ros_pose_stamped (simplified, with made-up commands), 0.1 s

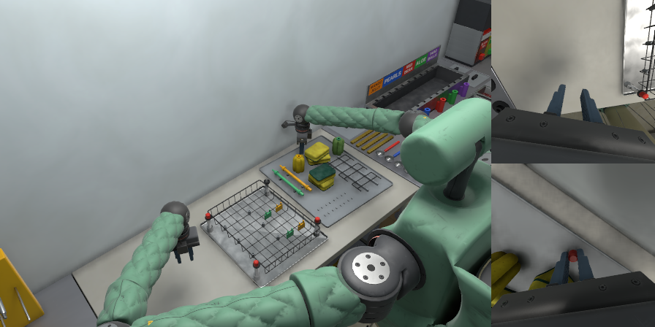R 958 -408 822, 0 0 -100, 71 -70 0, 17. L 651 414 998, 1 0 -100, -41 -91 -1, 30. Base. Camera -216 740 2171, 62 -43 -66, -61 -79 -6
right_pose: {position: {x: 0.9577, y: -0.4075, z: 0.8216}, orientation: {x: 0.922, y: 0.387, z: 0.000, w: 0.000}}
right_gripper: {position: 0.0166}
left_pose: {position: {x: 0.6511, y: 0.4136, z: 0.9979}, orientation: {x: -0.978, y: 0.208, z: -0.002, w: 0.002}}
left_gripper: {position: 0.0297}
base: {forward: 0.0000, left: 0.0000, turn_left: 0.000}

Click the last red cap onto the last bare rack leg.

right_pose: {position: {x: 0.9571, y: -0.4058, z: 0.8350}, orientation: {x: 0.922, y: 0.387, z: 0.001, w: 0.000}}
right_gripper: {position: 0.0000}
left_pose: {position: {x: 0.6513, y: 0.4137, z: 0.9977}, orientation: {x: -0.978, y: 0.208, z: -0.002, w: 0.002}}
base: {forward: 0.0000, left: 0.0001, turn_left: 0.000}
